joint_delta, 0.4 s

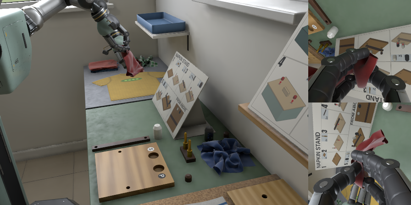R joints 150 1 -121 110 -45 16 -4, 527 69 379, 50 12 -86, -77 -39 -51, 0, tips 0 -6 145, 23 -4 144, 0 9 150, -23 -4 145. L joints 126 61 -124 123 -47 3 44, 545 202 256, 39 -38 -84, 36 90 -25, 0, tips 0 5 144, 23 5 144, 0 -11 149, -23 4 144. Torso joints 730. Base. Camera 561 -1077 662, 6 90 -43, 99 -9 -6

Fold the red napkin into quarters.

R510491511468468538419500t500511494i500500501m500485494r500499499 L471528510511520482426501t500491496i500500501m500514494r500500500 B500500500
